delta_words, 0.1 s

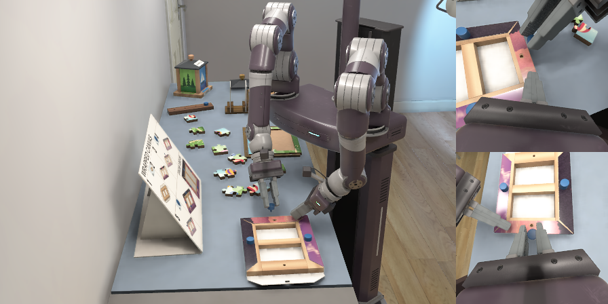R 101 827 1365, 14 78 -61, -98 0 -22, 20. L 174 855 1346, -64 71 28, 40 1 92, 0. Base. Camera 1692, -1 43 90, 100 3 0

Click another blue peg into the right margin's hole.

R right 6 down 6 near 18 close 20 L down 6 tipright 1 open 1 B500500500
